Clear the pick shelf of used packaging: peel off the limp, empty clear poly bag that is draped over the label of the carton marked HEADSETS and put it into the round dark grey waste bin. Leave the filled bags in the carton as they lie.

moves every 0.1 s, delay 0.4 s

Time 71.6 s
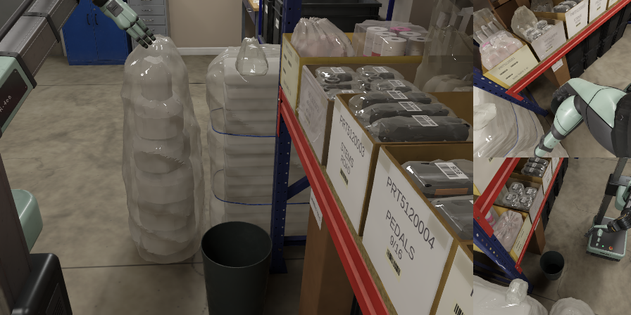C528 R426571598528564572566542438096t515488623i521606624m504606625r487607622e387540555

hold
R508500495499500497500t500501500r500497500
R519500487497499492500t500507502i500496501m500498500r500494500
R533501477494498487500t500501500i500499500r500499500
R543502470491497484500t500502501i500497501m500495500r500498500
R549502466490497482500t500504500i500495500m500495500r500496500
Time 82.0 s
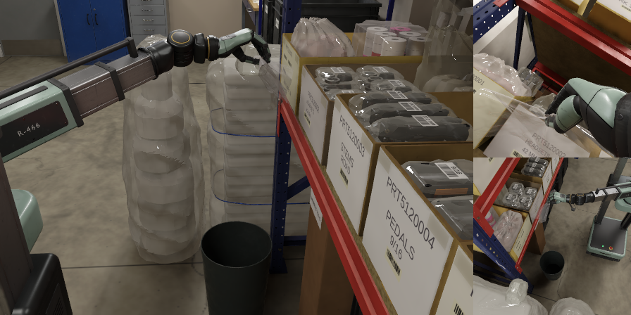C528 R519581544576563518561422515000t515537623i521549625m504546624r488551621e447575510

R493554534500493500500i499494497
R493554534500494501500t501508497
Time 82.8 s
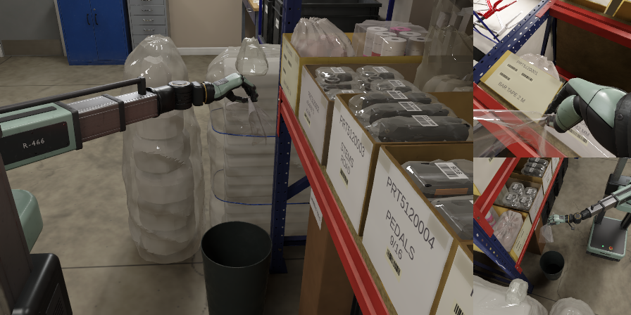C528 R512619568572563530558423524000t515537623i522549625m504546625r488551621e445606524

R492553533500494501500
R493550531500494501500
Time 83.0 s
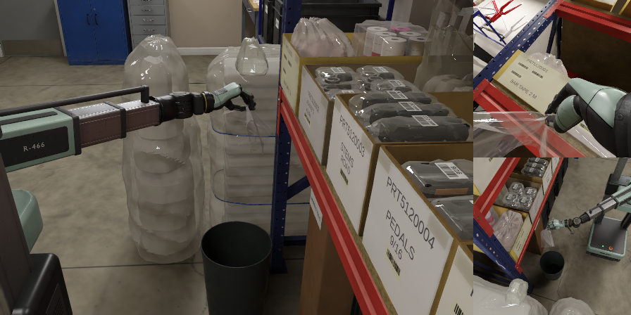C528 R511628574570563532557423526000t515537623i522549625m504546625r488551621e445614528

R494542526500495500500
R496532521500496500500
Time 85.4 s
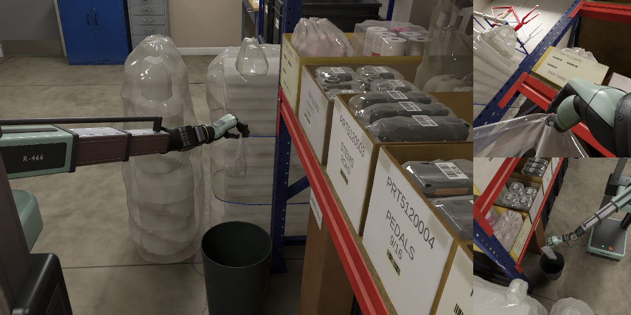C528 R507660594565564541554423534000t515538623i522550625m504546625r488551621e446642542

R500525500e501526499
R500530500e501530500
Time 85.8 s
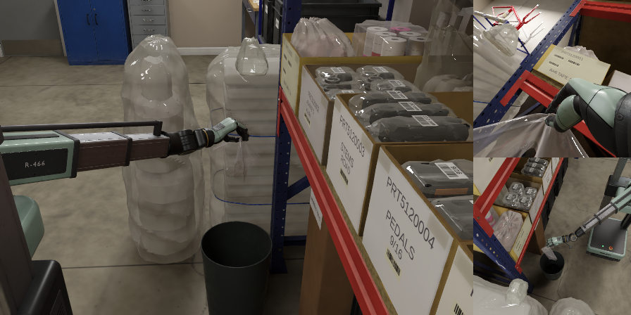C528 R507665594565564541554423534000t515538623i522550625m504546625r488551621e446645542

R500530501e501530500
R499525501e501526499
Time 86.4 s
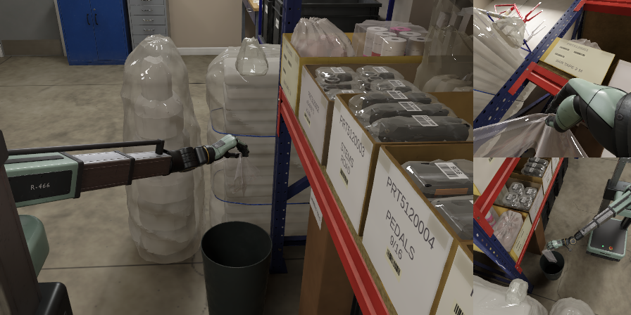C528 R507681594565564541554423534000t515538623i522550625m504546625r488551621e446661542

R500527500e501528500
R500528500e500528500
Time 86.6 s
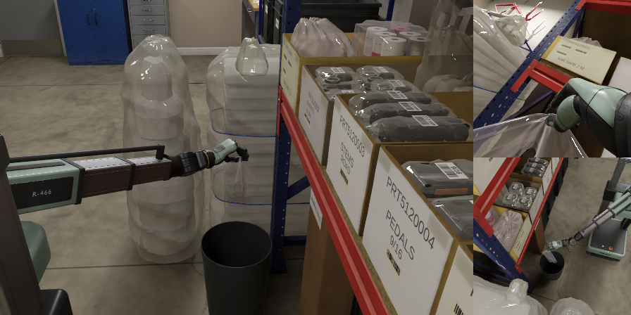C528 R507685594565564541554423534000t515538623i522550625m504546625r488551621e446665542

R500525501e501525500
R500520501e501520500
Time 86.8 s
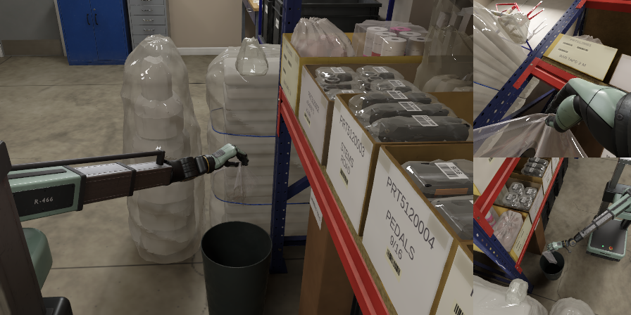C528 R506689594565564541554423534000t515538623i522550625m504546625r488551621e446670542

R499514500e500514500
R499515500e500516499
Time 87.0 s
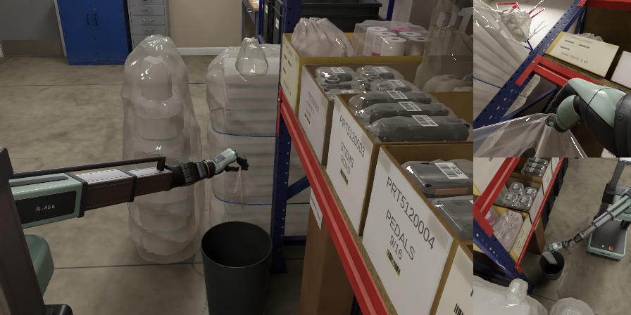C528 R507695594565564541554423534000t515538623i522550625m504546625r488551621e446675542

R500519500e501520499
R500523501e501524500
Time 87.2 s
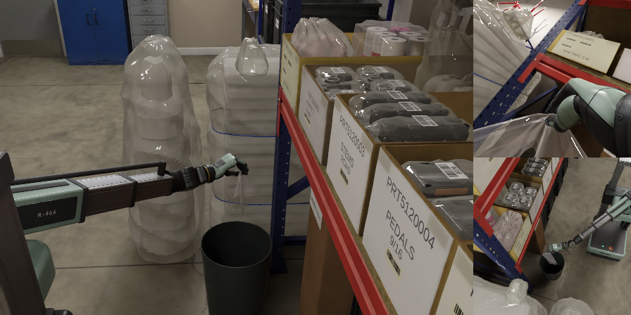C528 R507699594565564541554423534000t515538623i522550625m504546625r488551621e446680542

R500525500e501525500
R499527500e500527500
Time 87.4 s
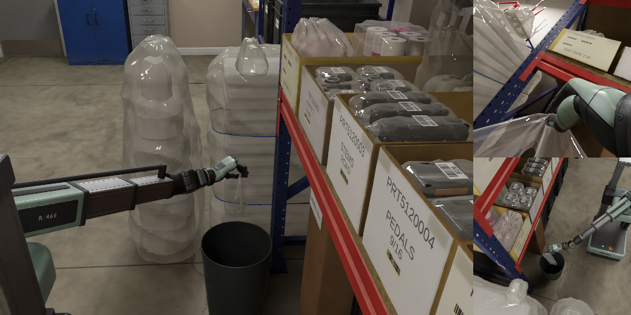C528 R507702594565564541554423534000t515538623i522550625m504546625r488551621e446682542

R500528500e501529499
R500528501e501529500
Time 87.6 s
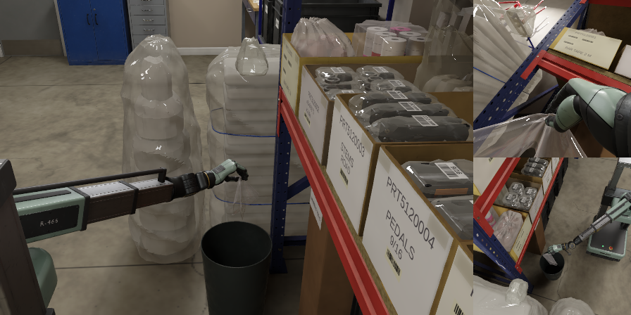C528 R507706594565564541554423534000t515538623i522550625m504546625r488551621e446686542

R500528501e501529500
R500527500e501528499
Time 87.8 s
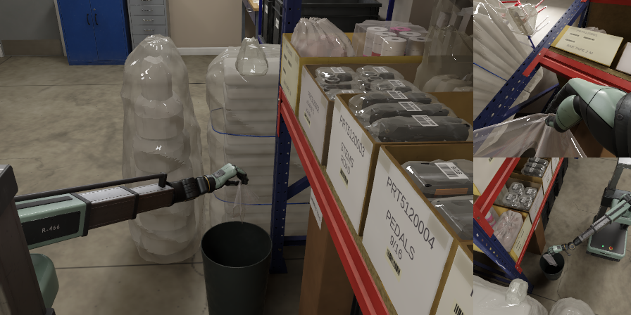C528 R507710594565564541554423534000t515538623i522550625m504546625r488551621e446690542

R499528500e501528499
R500527500e501527500
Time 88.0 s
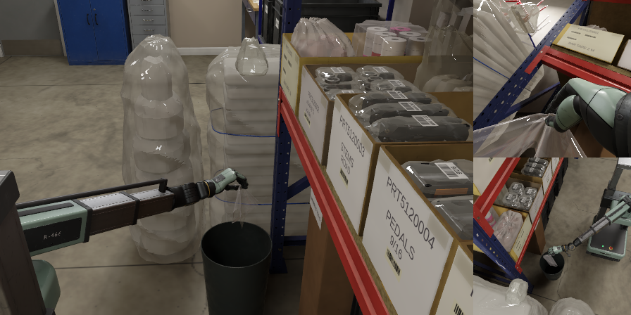C528 R507715594565564541554423534000t515538623i522550625m504546625r488551621e446695542

R499524500e500525500
R500519500e500521499
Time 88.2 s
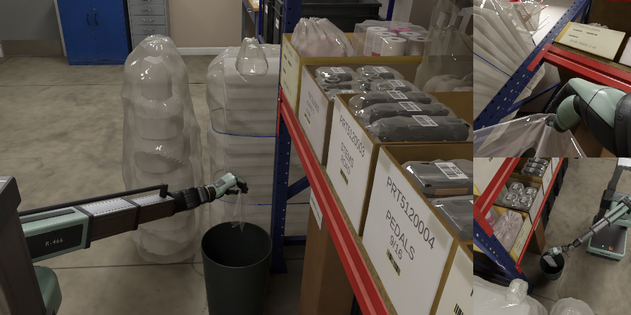C528 R507720594565564541554423534000t515538623i522550625m504546625r488551621e446700542

R500514500e500515500
R500509501
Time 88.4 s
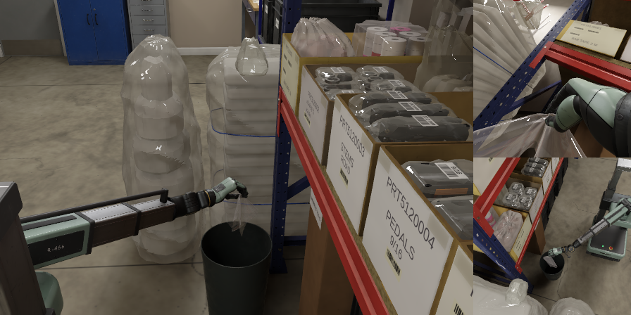C528 R507725594565564541554423534000t515538623i522550625m504546625r488551621e446705542

hold
hold
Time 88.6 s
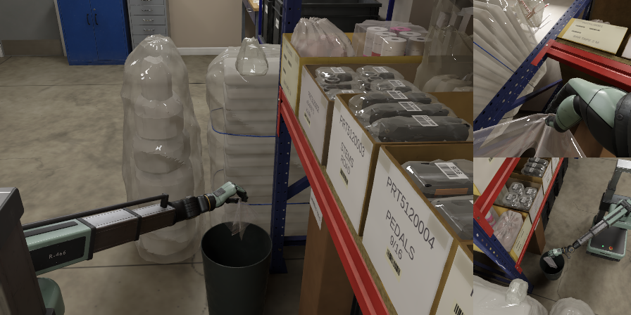C528 R507729594565564541554423534000t515538623i522550625m504546625r488551621e446710542

hold
hold
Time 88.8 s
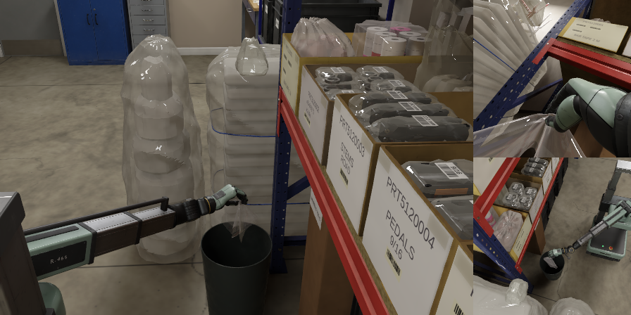C528 R507732594565564541554423534000t515538623i522550625m504546625r488551621e446713542

hold
hold
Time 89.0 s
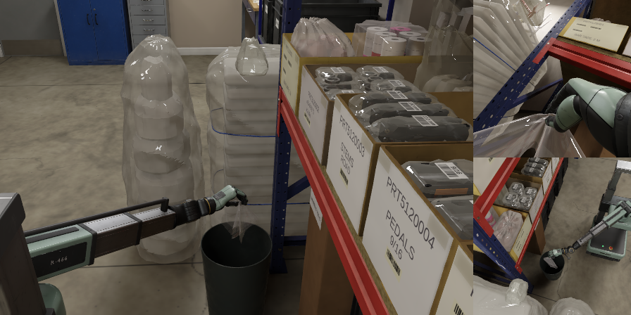C528 R507732594565564541554423534000t515538623i522550625m504546625r488551621e446714542

R500511500498499503500
R501524501496499506500
R502539502494500510500
R503549503492500512500
R503554503491500514500
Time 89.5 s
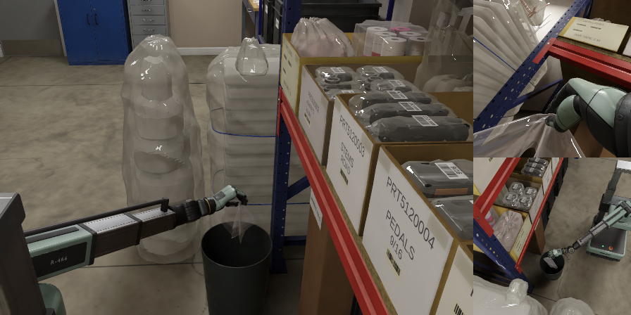C528 R507732594565564541554423534000t515538623i522550625m504546625r488551621e446714542

R503557502491500514500
R503557502491500515500
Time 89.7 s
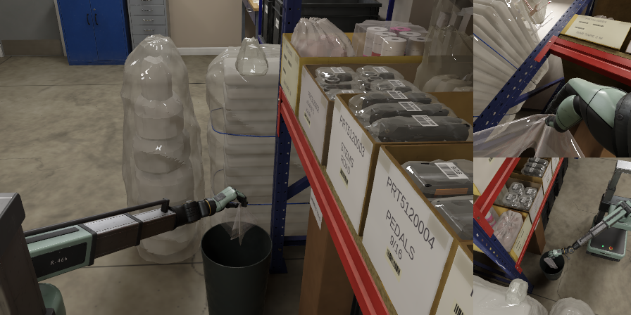C528 R507736594563566540556425536000t515538623i522550625m504546625r488551621e447715542

R503558503491500515500
R503557503491499515500
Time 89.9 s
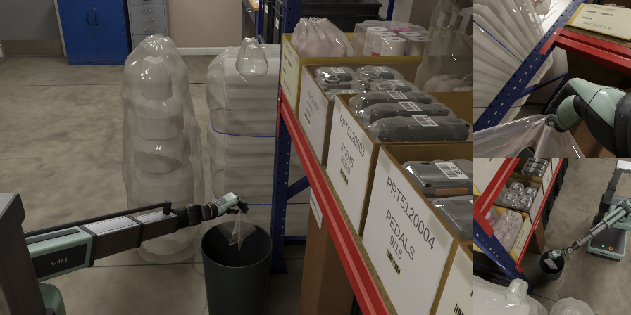C528 R507744594559572537561431539000t515538623i522550625m504546625r488551621e448718543

R503558503491499515500
R503557502491500514500
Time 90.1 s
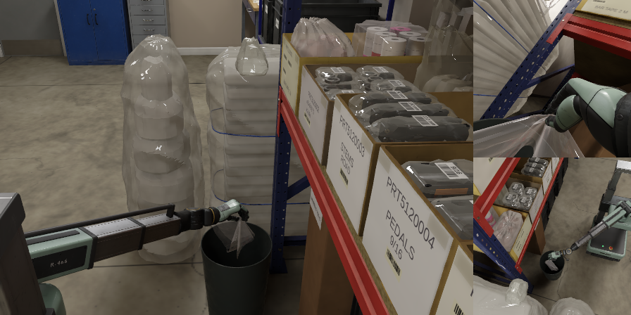C528 R507754595552579533566438542000t515538623i522550625m504546625r488551621e450723544

R503554502491500514500
R502546502492500512500
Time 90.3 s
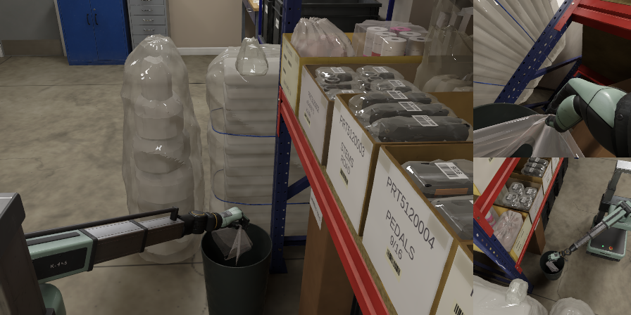C528 R508762595547583530570444545000t515538623i522550625m504546625r488551621e453727546

R501535502494499510500
R501520502t501503499i499499500m500503500r500504501
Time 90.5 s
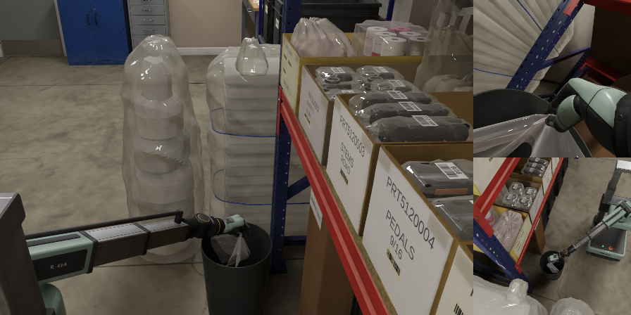C528 R508773595539588525574453548000t515538623i522550625m504546625r488551621e456732548

R500509501t500494500i499510501m500514501r500508500
Rt500488501i499516500m500518501r500513500
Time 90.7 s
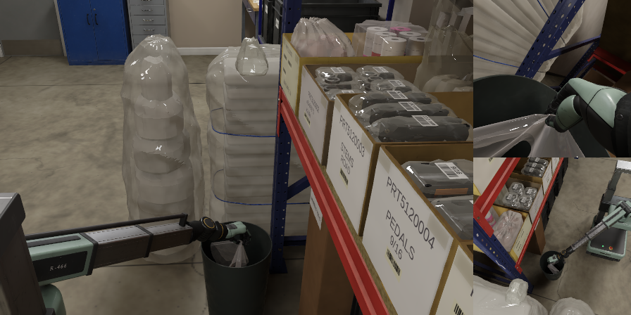C528 R508783595532593520578462550000t515538623i522550625m504546625r488551621e459737551

Rt500488501i500516500r500509500
Ri500511500m500510500r500510500
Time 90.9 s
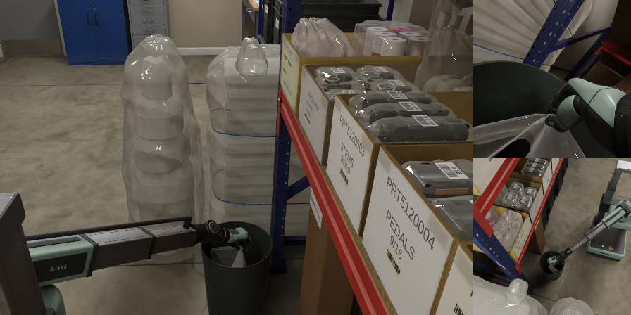C528 R508792596524596515580472552000t515538623i522550625m504546625r488551621e462741553

hold
Rr500504500
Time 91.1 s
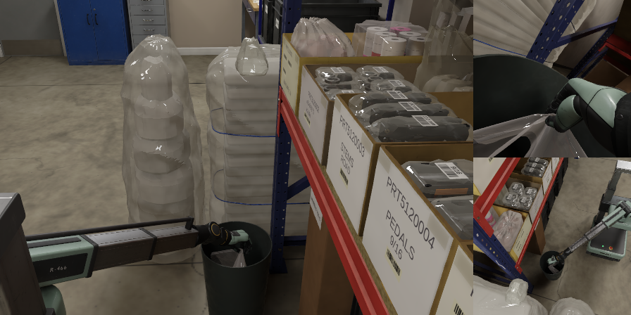C528 R508795596522597514581474553000t515537623i521552626m504551625r488555621e463742553

hold
hold
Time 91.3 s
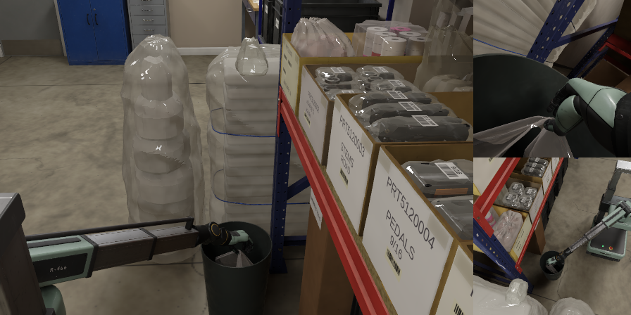C528 R508795596522597514581474553020t515528624i521564625m504563626r488563621e463742553

hold
hold
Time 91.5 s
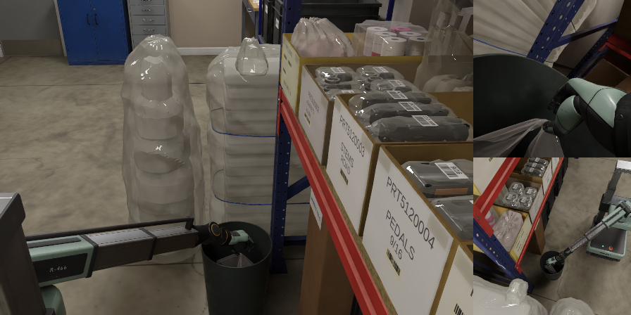C528 R508795596522597514581474553027t515526624i521568626m504567625r488568621e463742553

hold
hold
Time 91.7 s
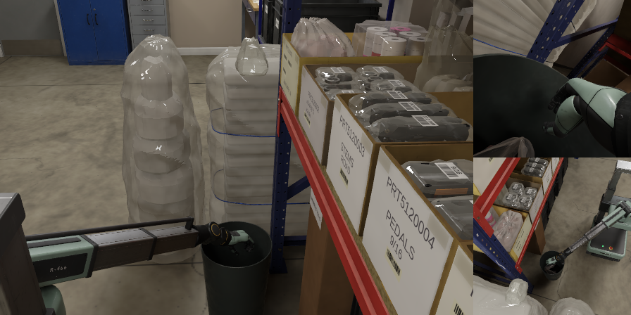C528 R508795596522597514581474553028t515525624i521569626m504568625r487569621e463742553

hold
hold
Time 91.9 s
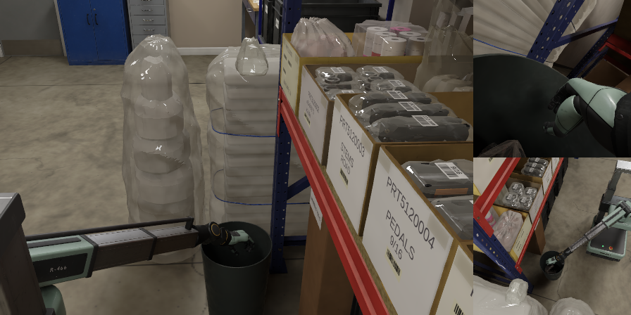C528 R508795596522597514581474553028t515525624i521569626m504568625r487569621e463742553

hold
hold
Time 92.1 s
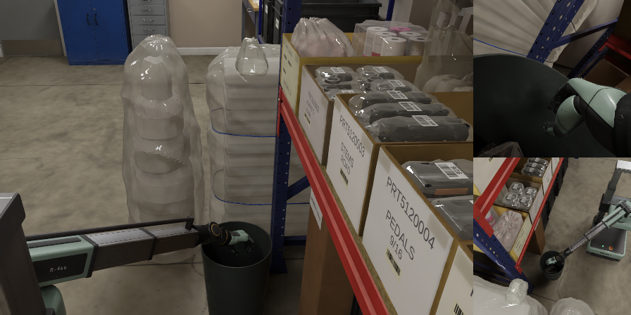C528 R508795596522597514581474553028t515525624i521569626m504568625r487569621e463742553

R500498500
R500489500501500498500t500496501i500503500m500504500r500504500
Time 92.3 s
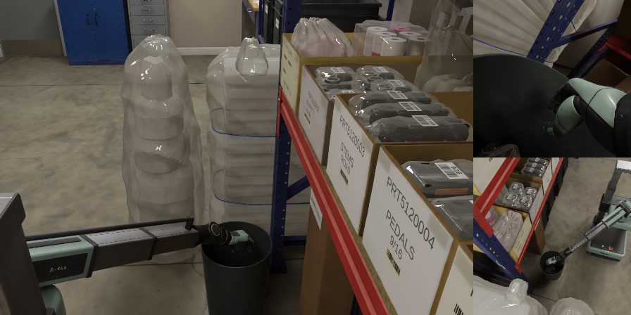C528 R508795596522597514581474553028t515525624i521569626m504568625r487569621e463742553

R499476499502500496500t500493501i500507500m500507500r500507500
R499460499504500493500t500490500i500510500m500510500r500510500
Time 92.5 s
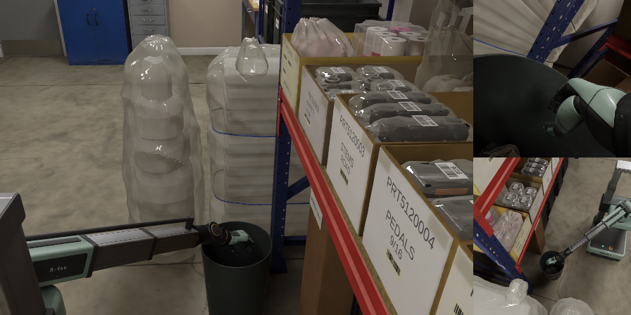C528 R508795596522597514581474553028t515525624i521569626m504568625r487569621e463742553

R498448499505500491500t500489500i500511500m500511500r500510500
R497441499507500490500t500489500i500511500m500511500r500511500
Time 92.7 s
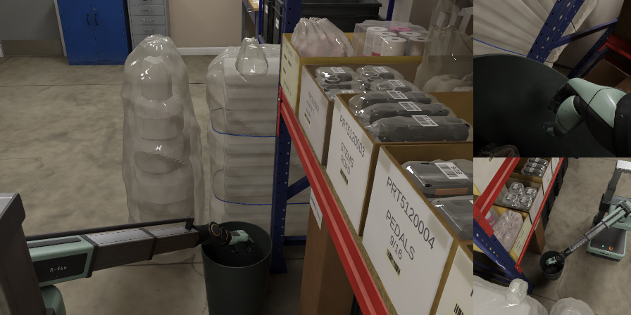C528 R508795596522597514581474553028t515525624i521569626m504568625r487569621e463742553

R496439498507500489500t500489500i500510500m500511500r500511500
R495437497508500488500t500489500i500510500m500510500r500511500
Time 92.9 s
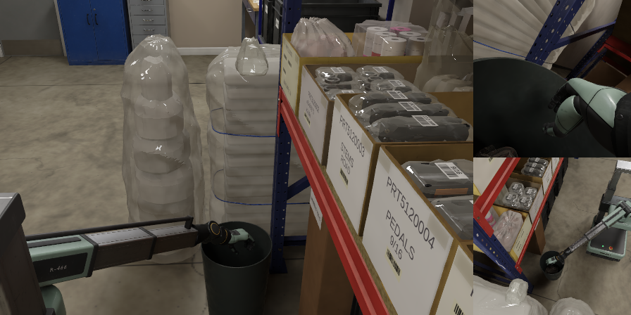C528 R508793596523596515581473553032t515523625i521570626m504571625r487571621e462740553

R494438497508500487500t500489500i500510500m500510500r500511500
R493437496509500486500t500489500i500511500m500511500r500510500
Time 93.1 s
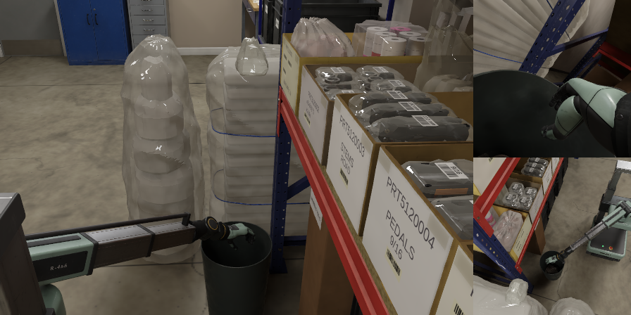C528 R508786596527595517579468552045t515517625i521577626m504577626r487578621e460735551

R493439495509500486500t500489499i500510500m500511500r500508500
R492440495509500486500t500491498i500507499m500510500r500507500
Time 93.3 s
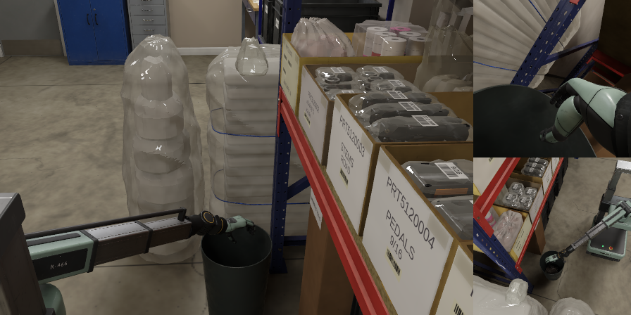C528 R508772595534591522577460550063t515508625i521586626m504586626r487587621e457728549

R492443496509500486500i500505498r500506500
R493451497507500488500i500503499r500505500
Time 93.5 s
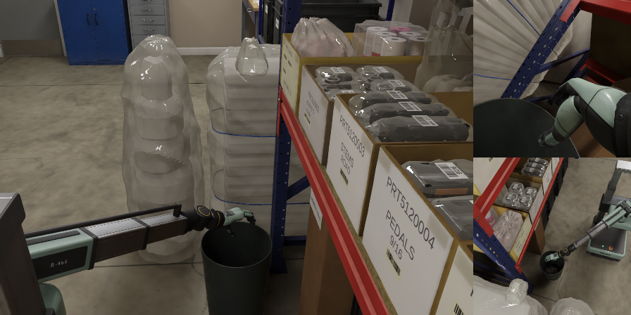C528 R507764595539589525574454549073t515503625i521591626m504591626r487592621e454722547

R494462498506500491500
R497478499
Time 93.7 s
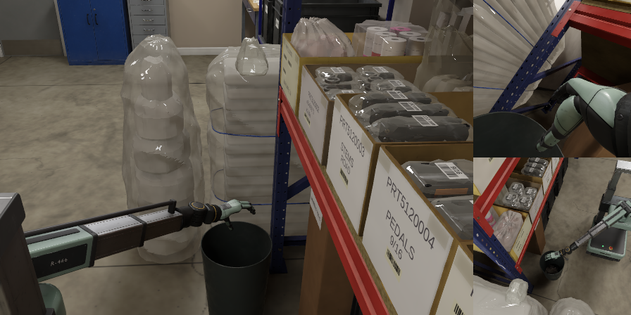C528 R506750594548582531569443545092t515493625i521601626m504600626r487600622e451716544

R498490499502500497500
R500497500
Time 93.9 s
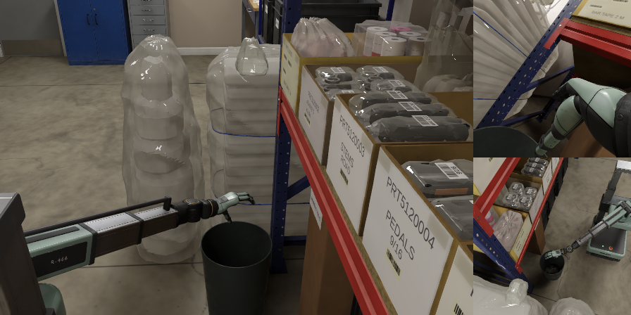C528 R505743594552578534565438543096t515490624i521603625m503605626r487603622e448712542

hold
hold
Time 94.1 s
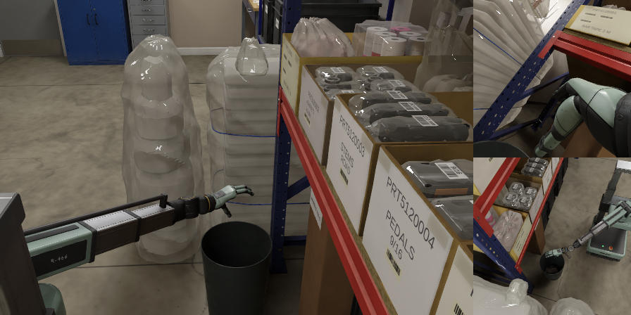C528 R504732593558572538560430539096t515488623i521605625m503606626r487607622e446708541

hold
hold
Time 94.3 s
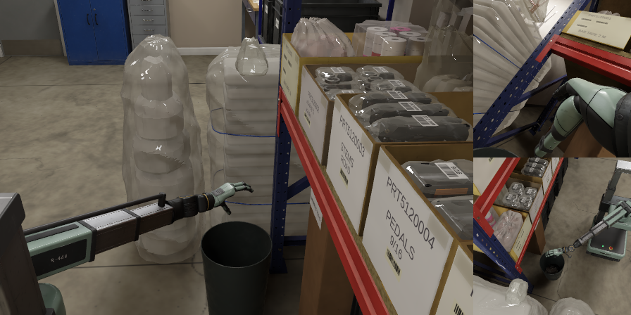C528 R504730593560570539559429538096t515488623i521606624m503606626r487607622e445707540

hold
hold
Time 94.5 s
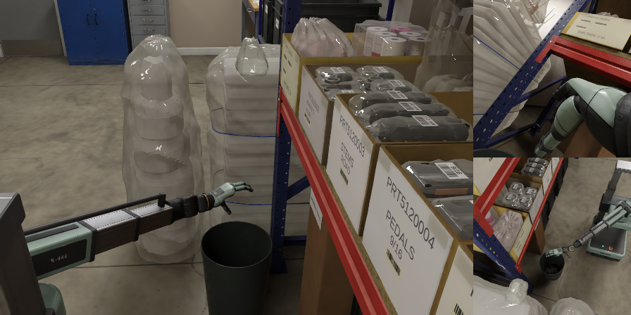C528 R504730593560570539558428538096t515488623i521606624m503606626r487607622e445708540

hold
hold
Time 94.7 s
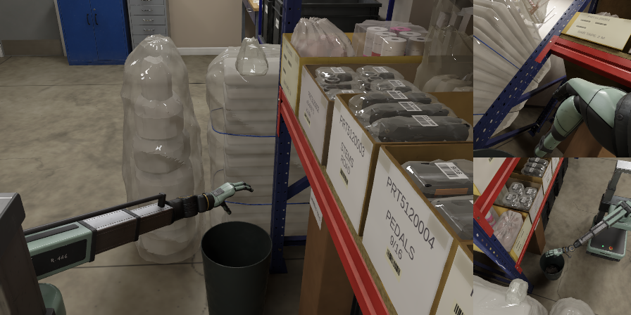C528 R504730593560570539558428538096t515488623i521606624m503606626r487607622e445708540

hold
hold
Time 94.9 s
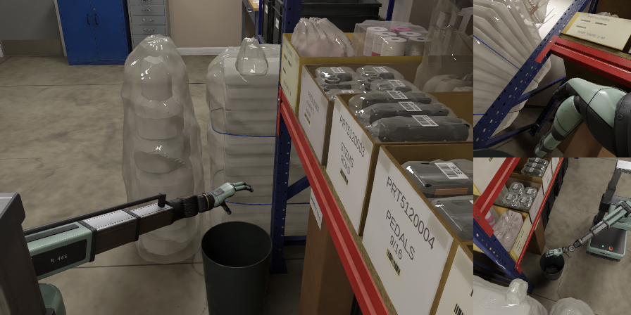C528 R504730593560569539558428538096t515488623i521606624m503606626r487607622e445708540

hold
hold
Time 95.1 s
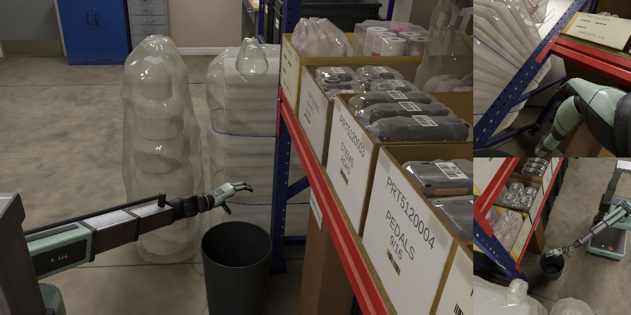C528 R504730593560570539558428538096t515488623i521606624m503606626r487607622e445708540

done
